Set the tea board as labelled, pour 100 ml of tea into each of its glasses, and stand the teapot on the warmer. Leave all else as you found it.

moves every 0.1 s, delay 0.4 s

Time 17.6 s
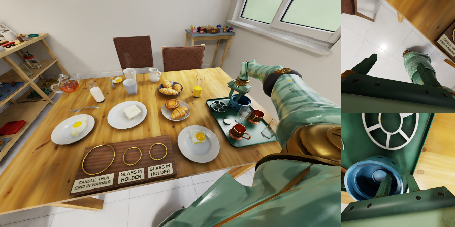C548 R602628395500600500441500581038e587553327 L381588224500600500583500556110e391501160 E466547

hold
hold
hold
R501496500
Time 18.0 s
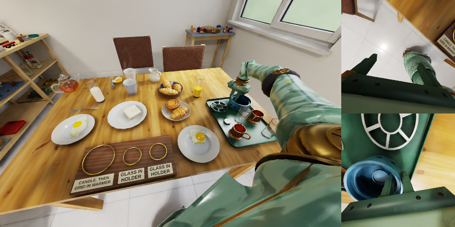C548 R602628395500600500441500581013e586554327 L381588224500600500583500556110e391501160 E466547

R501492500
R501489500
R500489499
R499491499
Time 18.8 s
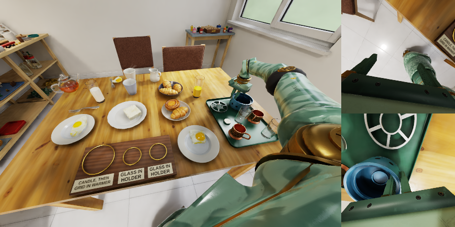C548 R602625395500600500441500581013e589551326 L381587224500600500583500556110e391501160 E466547

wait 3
R499498499
hold
R500498499499500499500
hold
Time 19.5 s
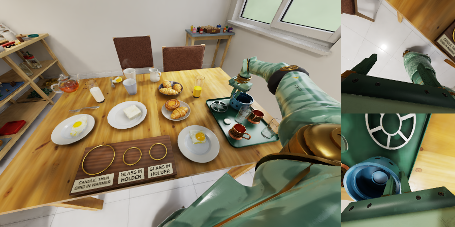C548 R602624395500600500441500581013e589551326 L381587224500600500583500556110e391501160 E466547

R500493499
R500483498
R499469498
R497456497
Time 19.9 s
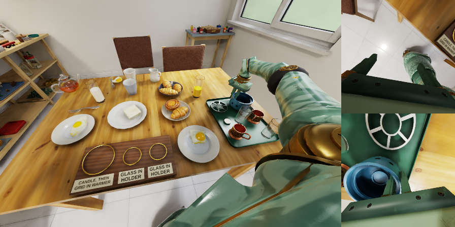C548 R602624395500600500441500581013e589551326 L381587224500600500583500556110e391501160 E466547

R488452493500501500500
R475456487500503500500
R463467481499505500500
R455482477499506500500
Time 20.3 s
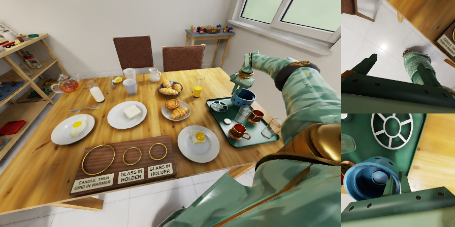C548 R601615395501600500441501581013e592547325 L381587224500600500583500556110e391501160 E466547

R450493475499506500500
R449497474499506500500
R448498474499506500500
R448499474499506501500
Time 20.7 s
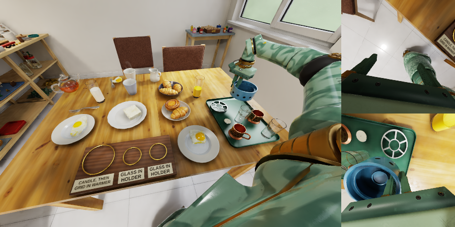C548 R590599389501600500446500584013e601540319 L381588224500600500583500556110e391501160 E466547

R448499474499506501500e495496505
R448499474499507500500e491493508
R448498474499507500500
R448498474498506500500
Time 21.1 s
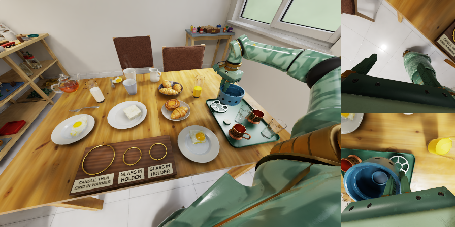C548 R568599379501600500454500589013e604540316 L381587224500600499583500556110e391501160 E466547

R449499474498506500500
R448499474499506500500
R448499473499506500500
R448499473499506500500
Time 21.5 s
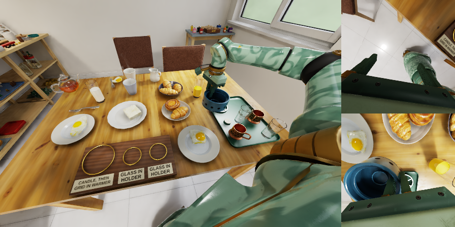C548 R547598368501600500463500593013e601538319 L381587224500600499583500556110e392501160 E466547

R448499473499506501500
R448499474499506501500
R448499473499506500500
R448499473499506500500
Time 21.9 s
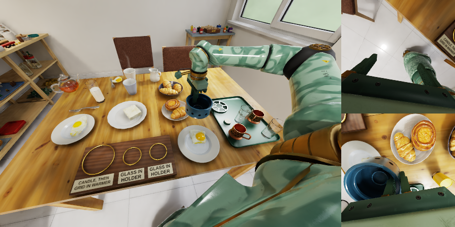C548 R522598356501600500473500596013e588536327 L381587224500600499583500556110e392501160 E466547

R448499473499506500500
R448499473498506501500e453500509
R448499473498506501500e451500506
R448499473499506500500e450500502
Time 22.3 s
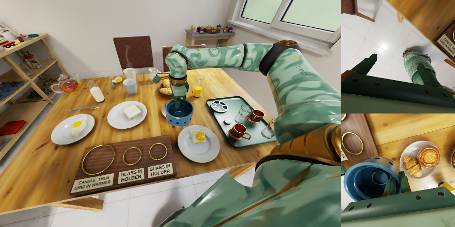C548 R503598346501600500482500598013e576536332 L381587224500600499583500556110e392501160 E466547

R448499472499506500500
R448499472499506501500
R448500473499506501500
R448499473499506500500
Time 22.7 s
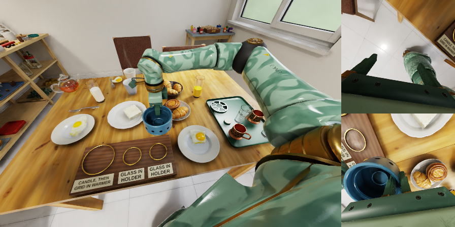C548 R482599336501600500491501600013e556536336 L381587224500600499583500556110e392501160 E466547

R448498472499507500500
R448499472499507501500
R449502472498506501500
R450506473498506501500
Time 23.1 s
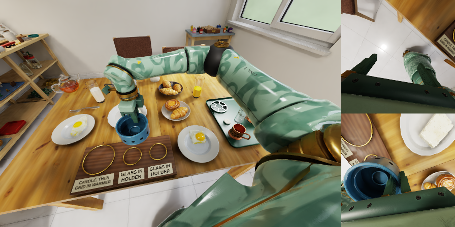C548 R460599325501600500500500600013e534537334 L381588224500600499583500556110e391502160 E466547

R456516476499505501500
R467530482500504501500
R481535489
R492530494
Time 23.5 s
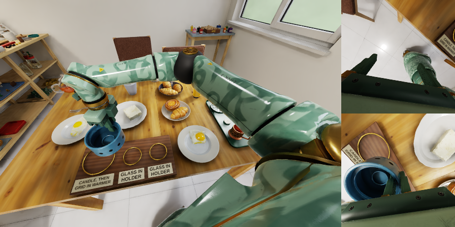C548 R438600315501600499510501599013e512539326 L381588224500600499583500556110e391502160 E466547

R498519497
hold
hold
hold
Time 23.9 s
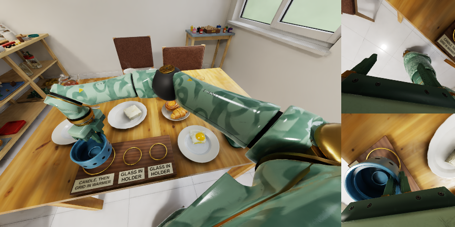C548 R427612309501600500515500599013e498546315 L381588224500600500583500556110e391502160 E466547

R497505501
R494512504
R494516504499501501500
R496516503
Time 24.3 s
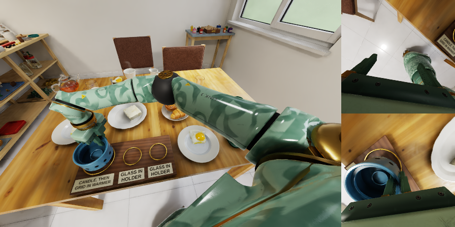C548 R426616308500600500515500599013e497549314 L381588224500600500583500556110e391502160 E466547

R498513502
R499510500500499500517
hold
R500506500499500500500
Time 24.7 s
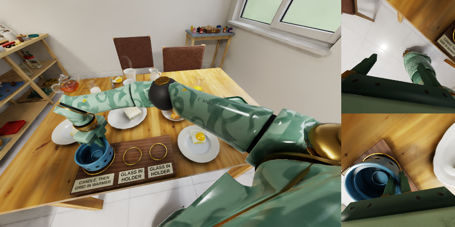C548 R424621310500600499516501599013e495552312 L381588224500600500583500556110e391502160 E466547

hold
hold
R501498499
hold
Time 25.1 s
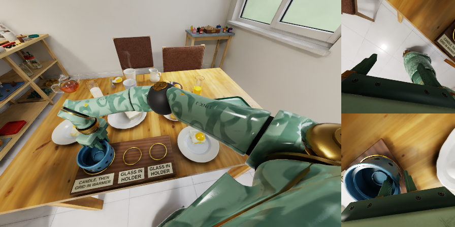C548 R423625310500600499515501599030e494555310 L381588224500600500583500556110e391502160 E466547

hold
hold
hold
R502498497
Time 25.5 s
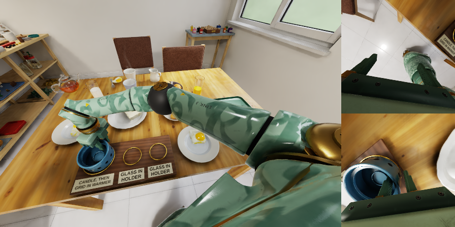C548 R423625310500600499516501599030e494555311 L381588224500600500583500556110e391502160 E466547

R503497495500500500470
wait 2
R500498499
hold
R501497497
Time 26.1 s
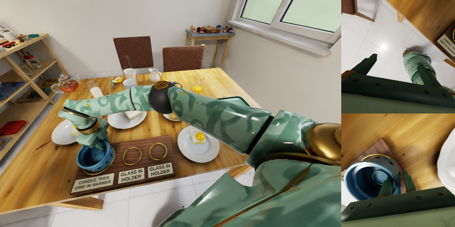C548 R424625310500600499516501599015e495555311 L381588224500600500583500556110e391502160 E466547

R501498495
R501500497
R501502498
R501503499
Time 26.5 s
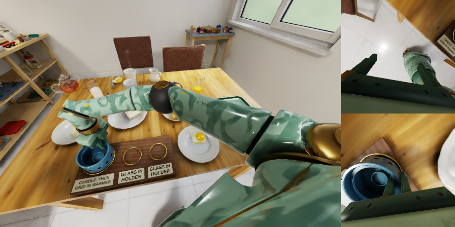C548 R424625309500600499516501599013e495555311 L381588224500600500583500556110e391502160 E466547

R500504499
R500504499
hold
hold
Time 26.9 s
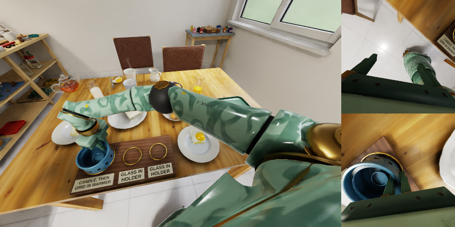C548 R424625308500600499516501599013e495555311 L381588224500600500583500556110e391502160 E466547

R500498499
R500495500
R499495501
R499497501
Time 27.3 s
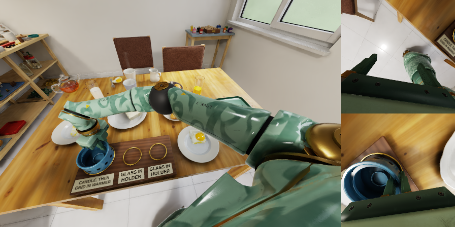C548 R424626308500600498516502599013e495555311 L381588224500600500583500556110e391502160 E466547

R499500501
R500502500
R501502500
R501502500
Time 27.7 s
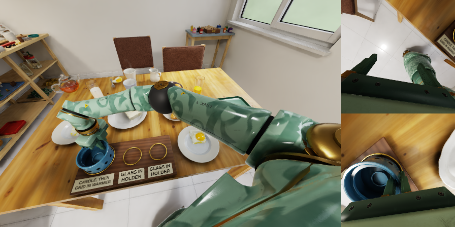C548 R424625309500600499515501599013e495555311 L381588224500600500583500556110e391502160 E466547

hold
hold
hold
R500501500500500499517
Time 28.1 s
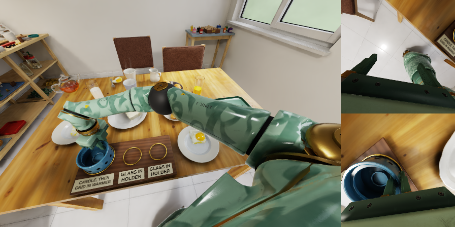C548 R423626309499600499515501599013e495555311 L381588224500600500583500556110e391502160 E466547

hold
hold
hold
hold
hold
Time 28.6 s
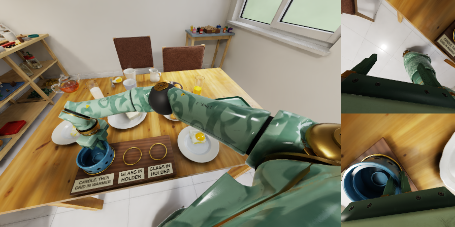C548 R423626309499600499515502599027e495556311 L381588224500600500583500556110e391502160 E466547

hold
hold
R501499500
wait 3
R501489500
R501477500
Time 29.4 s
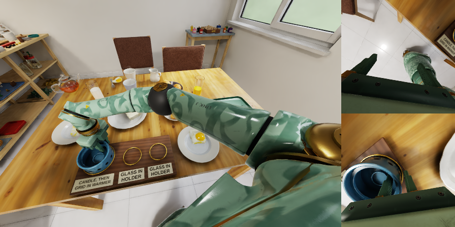C548 R424626309500600499515501599030e494556310 L381588224500600500583500556110e391502160 E466547

R502464500e504482509
R506457500
R524467505
R543482510500499500500
R553493513500498500500
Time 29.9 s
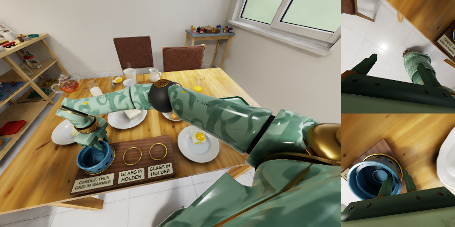C548 R424621309500600499515501599030e495553312 L381588224500600500583500556110e391502160 E466547

R555496513
R555497513500499499500
R556497513500498499540
R556497513500498499540
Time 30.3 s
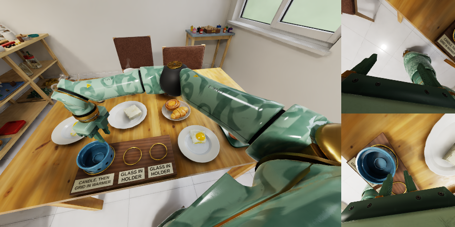C548 R433608311499600499515501599030e505545322 L381588224500600500583500556110e392501160 E466547

R555498513500499499540
R555498513500499499519
R555497513499498499500
R555497513499498499500
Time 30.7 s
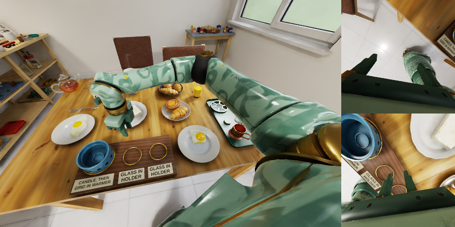C548 R459606318499600500512501599047e533542334 L381587224500600500583500556110e392501160 E466547

R556497513500498499500
R555497513
R555497513500499499500
R556498513500498499500
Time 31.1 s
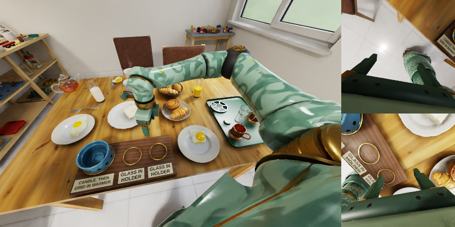C548 R479604323499600500510501599082e551540337 L381587224500600500583500556110e392501160 E466547

R555497513
R556497513500499499500
R556497513500498499500
R556497513
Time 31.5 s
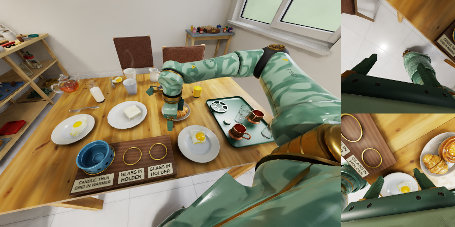C548 R502603329499600500508500600082e575539333 L381587224500600500583500556110e392501160 E466547

R555497513500499499500
R555497513500499499500
R556497514500498499500
R556497514
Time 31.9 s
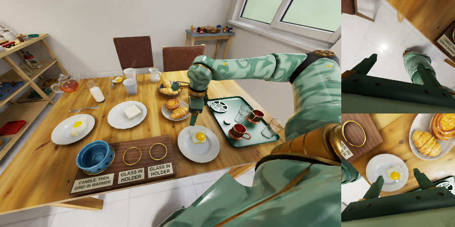C548 R526601334499600500505500600082e597540322 L381587224500600500583500556110e392501160 E466547

R555497513500499499500
R555497513500498499500
R556497513e515505473
R556497513500499499500e512505475
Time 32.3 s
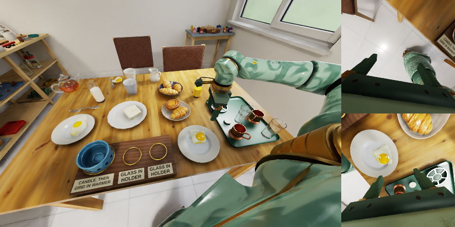C548 R549600340499600500503500600082e613542306 L381587224500600500583500556110e391501160 E466547

R555497513501498499500e509502479
R553497512e507500483
R549498512500499499500
R536504509
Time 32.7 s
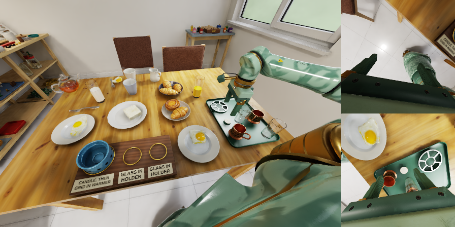C548 R572598346499600500501500600082e621545293 L381587224500600500583500556110e392501160 E466547

R521510505
R509508502
hold
hold
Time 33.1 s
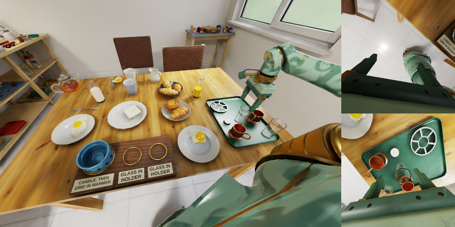C548 R595597352499600500499500600082e625545286 L381587224500600500583500556110e391502160 E466547

hold
R501508500500499500500
R502516500
R502524500
